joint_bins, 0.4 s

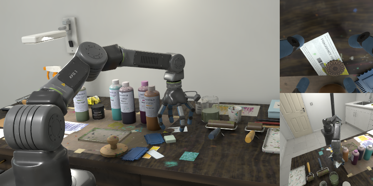R joints -10 66 -52 56 -132 -76 18, 646 -147 26, 0 0 -100, -64 77 0, 94, tips 0 -56 146, 55 0 147, 0 55 147, -55 0 147. Camera -646 -629 532, 87 42 -26, 42 -90 -8

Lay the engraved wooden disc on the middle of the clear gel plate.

123 123 125 137 128 129 136 121 128 136 128 119 128 128 128 119 128 137 128 128
